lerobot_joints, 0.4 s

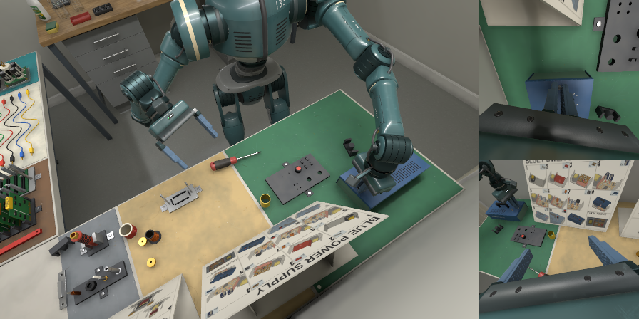R joints 16 45 19 129 -106 93 -5, 432 -294 257, 63 43 -64, 57 -82 1, 110. L joints 76 10 -70 42 -113 91 -63, 621 129 77, 0 0 -100, -100 5 0, 7. Torso joints 442. Base. Camera 800 -251 747, -52 8 -85, 31 95 -9
{"right_j1.pos": 16.2, "right_j2.pos": 45.2, "right_j3.pos": 18.6, "right_j4.pos": 129.4, "right_j5.pos": -106.1, "right_j6.pos": 93.5, "right_j7.pos": -4.9, "right_grip.pos": 100, "left_j1.pos": 75.9, "left_j2.pos": 9.7, "left_j3.pos": -70.0, "left_j4.pos": 42.5, "left_j5.pos": -112.5, "left_j6.pos": 91.1, "left_j7.pos": -62.7, "left_grip.pos": 7, "t1.pos": 441.9, "forward.pos": 0.0, "left.pos": 0.0, "turn_left.pos": 0.0}

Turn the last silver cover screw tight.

{"right_j1.pos": 16.1, "right_j2.pos": 45.2, "right_j3.pos": 18.7, "right_j4.pos": 129.4, "right_j5.pos": -106.0, "right_j6.pos": 93.5, "right_j7.pos": -4.9, "right_grip.pos": 100, "left_j1.pos": 77.4, "left_j2.pos": 10.1, "left_j3.pos": -74.4, "left_j4.pos": 42.6, "left_j5.pos": -108.2, "left_j6.pos": 89.5, "left_j7.pos": -118.3, "left_grip.pos": 0, "t1.pos": 441.9, "forward.pos": -0.1, "left.pos": -0.2, "turn_left.pos": 0.0}
